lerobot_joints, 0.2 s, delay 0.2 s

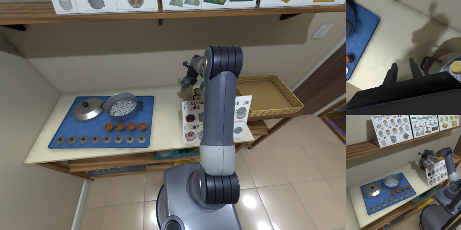R joints 5 52 65 16 52 -57, 665 -6 989, 22 19 -96, 68 -73 1, 34. Torso joints 577. Base. Head -6 54. Camera 14 146 1593, 58 -6 -81, -10 -99 0
{"j1.pos": 5.1, "j2.pos": 52.0, "j3.pos": 64.5, "j4.pos": 15.7, "j5.pos": 52.4, "j6.pos": -56.8, "grip.pos": 31, "t1.pos": 577.1, "forward.pos": 0.0, "left.pos": 0.0, "turn_left.pos": 0.0, "pan.pos": -5.8, "tilt.pos": 54.4}

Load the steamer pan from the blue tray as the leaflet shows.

{"j1.pos": -4.8, "j2.pos": 47.7, "j3.pos": 72.9, "j4.pos": 15.1, "j5.pos": 47.2, "j6.pos": -50.2, "grip.pos": 31, "t1.pos": 577.0, "forward.pos": 0.0, "left.pos": -0.2, "turn_left.pos": 0.0, "pan.pos": -5.7, "tilt.pos": 54.4}
